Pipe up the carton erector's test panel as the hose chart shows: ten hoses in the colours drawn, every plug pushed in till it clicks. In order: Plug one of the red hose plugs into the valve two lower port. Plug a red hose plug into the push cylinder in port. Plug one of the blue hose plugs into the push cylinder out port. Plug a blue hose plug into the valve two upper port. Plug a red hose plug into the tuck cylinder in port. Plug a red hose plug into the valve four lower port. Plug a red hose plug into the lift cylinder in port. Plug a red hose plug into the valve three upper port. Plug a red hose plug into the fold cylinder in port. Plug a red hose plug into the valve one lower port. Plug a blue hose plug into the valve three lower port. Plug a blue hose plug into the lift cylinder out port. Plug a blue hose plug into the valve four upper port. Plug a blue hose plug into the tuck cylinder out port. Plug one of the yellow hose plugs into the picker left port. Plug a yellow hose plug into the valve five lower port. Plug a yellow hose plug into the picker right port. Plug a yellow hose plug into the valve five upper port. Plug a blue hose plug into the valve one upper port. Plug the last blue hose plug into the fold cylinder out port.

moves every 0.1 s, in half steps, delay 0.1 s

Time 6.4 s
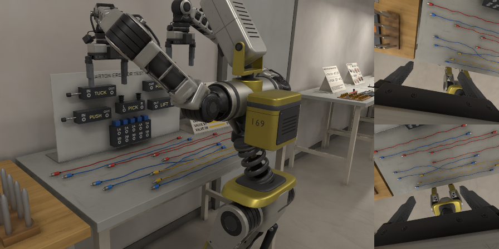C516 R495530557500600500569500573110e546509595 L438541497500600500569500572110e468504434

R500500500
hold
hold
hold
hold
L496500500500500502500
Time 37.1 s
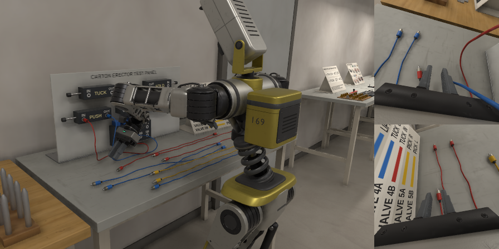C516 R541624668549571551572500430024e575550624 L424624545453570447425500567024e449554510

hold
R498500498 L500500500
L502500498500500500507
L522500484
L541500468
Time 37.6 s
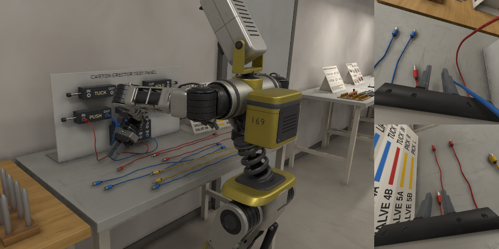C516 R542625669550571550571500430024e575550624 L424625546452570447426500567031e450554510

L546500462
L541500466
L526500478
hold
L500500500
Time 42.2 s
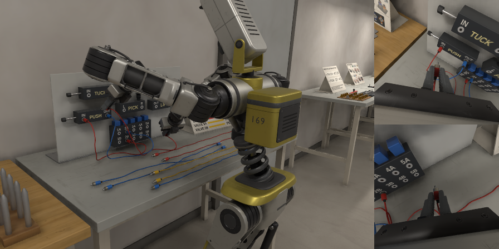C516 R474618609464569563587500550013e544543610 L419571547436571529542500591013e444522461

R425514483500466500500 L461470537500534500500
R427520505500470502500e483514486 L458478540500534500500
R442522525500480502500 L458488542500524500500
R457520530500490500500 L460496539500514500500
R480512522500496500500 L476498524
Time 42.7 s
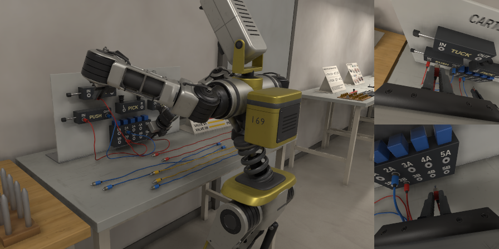C516 R454622606448569551570500571013e539547606 L408564558447571547567500575013e443524460

R495504508
L500498498502500502500
hold
hold
hold
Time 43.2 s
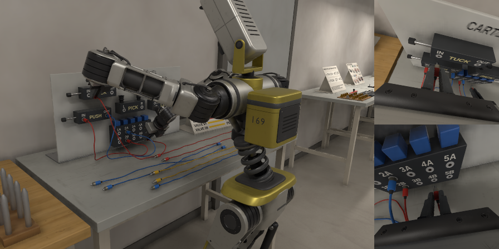C516 R452624609447569550569500573013e538549606 L405563560448570549569500573013e443525462

hold
hold
hold
hold
hold
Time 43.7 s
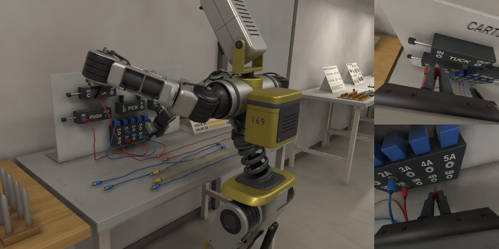C516 R452624609447569550569500573013e538549606 L405564560448570549569500573013e443525462

hold
hold
hold
R489498507500498500500 L491498509
R480498516500496500500 L482498518500502500500
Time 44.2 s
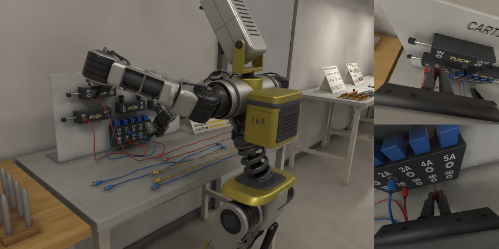C516 R452624609447569550569500573013e538549606 L405563561448570549569500573013e443525462

R480500518 L480500522
R480500516 L482500520
R480498516 L482498518
R478498520 L478500522
R478500518 L480500520
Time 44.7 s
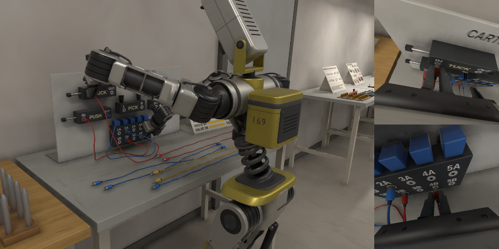C516 R448623613448570549568500573013e537551604 L401563564449572548569501572013e442525468

hold
R487500511
hold
R489500511 L489500513
R496500504e500492500 L497500506e501496492
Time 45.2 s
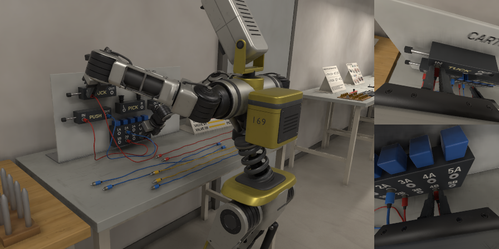C516 R447623614448570548568500573013e537551604 L400563565449572548569501572013e442525469

R502500496 L504500498e501494484
R505500494 L506500497e501496488
hold
hold
R502498496500500500511 L506500497500500500511
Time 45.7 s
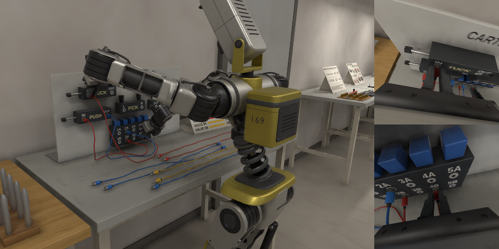C516 R447623614446569549568500574013e537550604 L400563565448570549569501572013e442524467

hold
hold
R502500500
hold
hold
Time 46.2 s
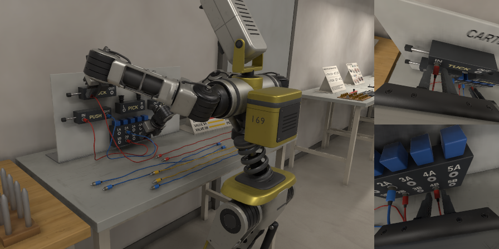C516 R447623613446569549568500574024e537550604 L401563564448570549569501572024e442524467

R500500500
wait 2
R524490480 L511488489500500500508
R550480462 L524474478
R575476471500510500500e530470525 L539464467500498500500
R593480492498522500500e538466528 L550466462500492500500
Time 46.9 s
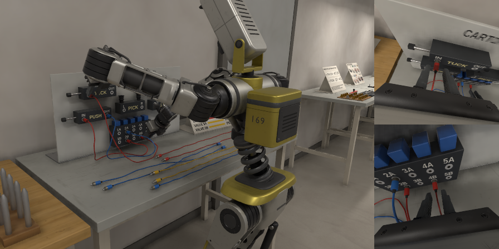C516 R455621608447569549568500573024e540547607 L405560561448570549569500573032e443523464

R598488527500528498500 L557484471500482500500
R595494555500532498500 L560504481500476498500
R590498568498534500500e555492533 L556526497498474500500
R588500572500534500500e556488529 L550542507498474500500
R588500574500534498500e552496525 L545550514500474500500
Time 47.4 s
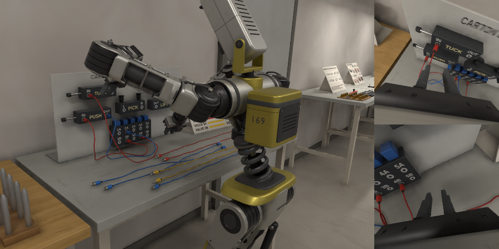C516 R481618619462569561586501551024e553542616 L420560556440570538554501584032e445519462

R586500574500534498500e558502525 L541554516500472500500
R586502572500534500500e568514526 L541554518500472500500
R586502572500534500500e566520522 L541554518500474498500
R586498572500532498500e561504516 L541552518500474498500
R586498570500532498500 L541554516500474500500
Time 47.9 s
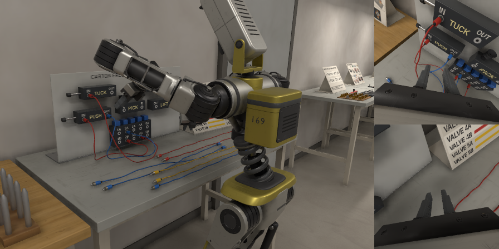C516 R504618639484570570598500522024e570544623 L432574561432570522530500595032e446518481

R584500570500532500500 L541554516500474500500e519512580
R584500570500534500500e558510507 L541554518500474500500
R586500570500534500500e562522506 L539554518500474500500
R586500570500532500500e558512501 L539554518500474500500
R586500570500532500500 L541552518500474500500
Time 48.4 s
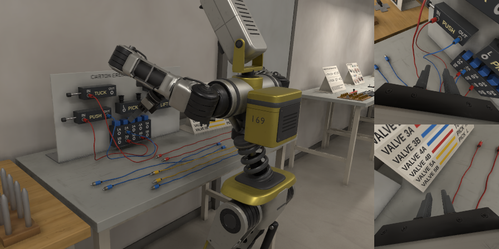C516 R528618659507570571600500490024e587546625 L443589566429570504505500600032e451522502

R584498570500532500500 L541552516500474498500
R582498570500532500500 L541550518500474500500
R584500568500532498500e524500498 L541554516500474500500
R584500568500532500500e520496498 L541554518500474500500
R582502568500532500500 L541554518500474500500
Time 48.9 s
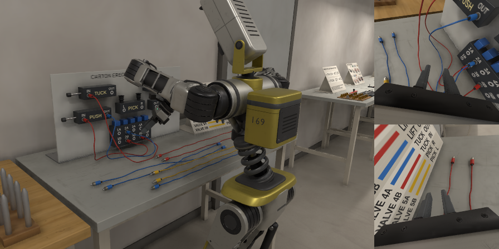C516 R552618679528570565592500460024e598547625 L454604570430570485480500598032e459534520

R582504568500532500500 L541554516500474500500
R582506568500532500500 L541552518502474498500
R582514566500530500500 L541552518502474500500
R577522563500530500500 L541552516500476500500
R563526554500524500500e466520503 L535544513500484500500
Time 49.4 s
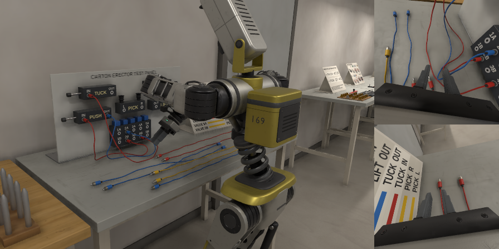C516 R575620697546571553576500434024e599550625 L465619575436570468455500589032e471549532

R549526539500514500500 L525532510500490500500
R524514520500506500500 L512518505
R505506507500502500500 L504506502
hold
hold
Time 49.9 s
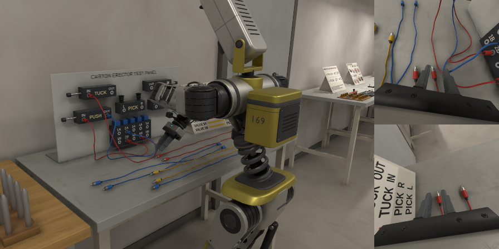C516 R583625705552571548568500427024e593555625 L470625577439570464449500586032e479556536

R496520498500496500500 L498520498
R494540495 L496540496500498500500
R494544495500496500500 L498542498
R496534500 L500532500
R500518500 L500518500
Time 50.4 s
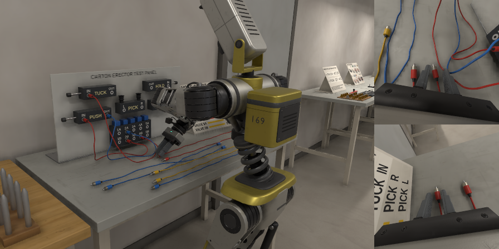C516 R582632704550571549570500429024e592559625 L469632577439570463449500586032e480561537

hold
hold
R500502500500500500477 L500502500500500498469
hold
hold
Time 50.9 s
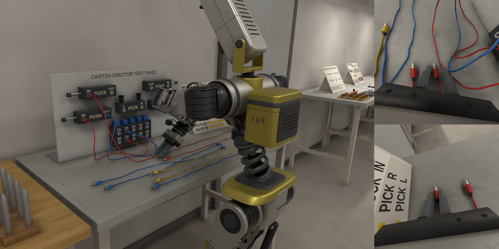C516 R582634704550571550570500429013e591560625 L469634577439571464449500586014e481562537

L500502500500500500500
hold
hold
hold
hold
hold
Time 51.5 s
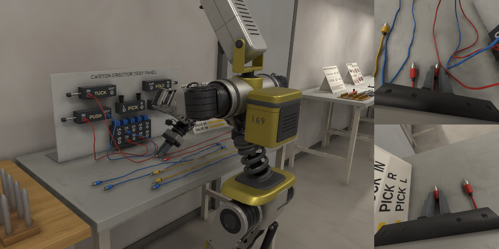C516 R582634704550571550570500429013e591560625 L469634577439570464449500586012e481562537

R491474493500494500500 L500484500500506500500
R481444484500486500500 L498466500500512500500
R468432471500476500500 L496458500500518500500
R453436462500468500500 L496464504500524500500
R442448455502466500500 L493468507500528500500
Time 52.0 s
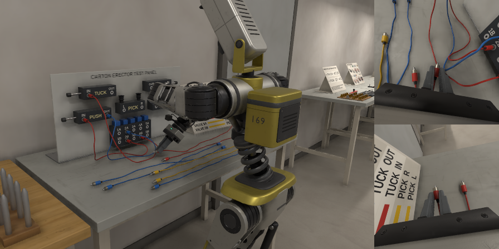C516 R577622699542571556580500440013e599553625 L469627577435571471459500591012e477556536

R436460450502466500500 L491470509500528500500
R432468448500464498500e519476494 L489472511500528500500
R430470448500464498500e508474497 L487472513500528500500
R429472445500464500500e508484497 L485474515498528500500
R431474446500466500500 L482476516500530500500
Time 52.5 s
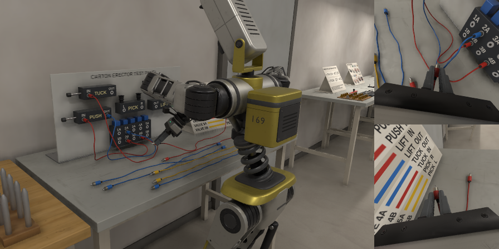C516 R559612685521570568595500470013e608545623 L466619580430570489485500599012e471547533

R430474448500466500500 L482478516500530502500
R429474445500464500500 L480480516500528502500
R429474445500464500500 L480482518500528500500
R431472446500464500500e492488501 L480482520500528500500
R429472445500464500500e486484503 L480486520500530500500
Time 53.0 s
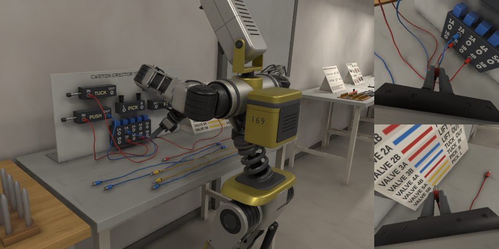C516 R539604669497570572600500504013e609544622 L461613585429570509513500599012e466539528

R429474445500464500500e486484503 L478486522500530500500
R431472446500464500500e482488502 L476490522500528500500
R431472444500464502500e480488502 L478492522500528500500
R431472444500464502500e478484502 L478494522500530500500
R429474445500464500500 L478496522502530500500
